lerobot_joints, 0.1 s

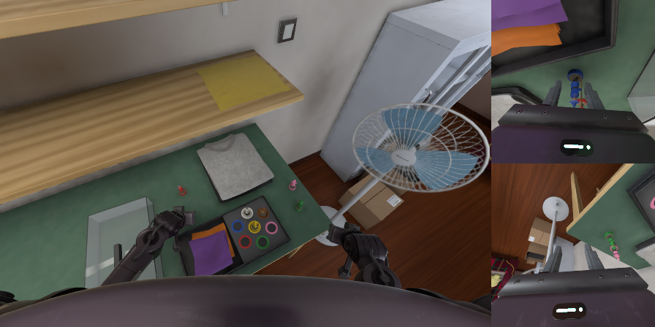R joints -43 1 11 125 -2 -55 16, 322 -320 137, 44 -16 -88, 34 94 0, 44. L joints -18 25 -17 96 -4 -46 36, 421 246 36, 47 3 -88, -7 100 0, 45. Torso joints 901. Base. Head 0 54. Camera 124 0 822, 58 0 -81, 0 -100 0
{"right_j1.pos": -43.1, "right_j2.pos": 0.9, "right_j3.pos": 10.8, "right_j4.pos": 124.8, "right_j5.pos": -1.8, "right_j6.pos": -55.0, "right_j7.pos": 16.3, "right_grip.pos": 40, "left_j1.pos": -17.8, "left_j2.pos": 24.7, "left_j3.pos": -16.6, "left_j4.pos": 95.9, "left_j5.pos": -4.1, "left_j6.pos": -46.1, "left_j7.pos": 35.7, "left_grip.pos": 41, "t1.pos": 901.1, "forward.pos": 0.0, "left.pos": 0.0, "turn_left.pos": 0.0, "pan.pos": 0.1, "tilt.pos": 54.5}

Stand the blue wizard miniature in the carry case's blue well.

{"right_j1.pos": -43.0, "right_j2.pos": 1.0, "right_j3.pos": 10.8, "right_j4.pos": 124.7, "right_j5.pos": -1.8, "right_j6.pos": -55.1, "right_j7.pos": 16.3, "right_grip.pos": 40, "left_j1.pos": -17.7, "left_j2.pos": 24.5, "left_j3.pos": -16.7, "left_j4.pos": 95.7, "left_j5.pos": -3.6, "left_j6.pos": -46.2, "left_j7.pos": 35.7, "left_grip.pos": 4, "t1.pos": 901.0, "forward.pos": -0.1, "left.pos": 0.0, "turn_left.pos": 0.0, "pan.pos": 0.2, "tilt.pos": 54.5}
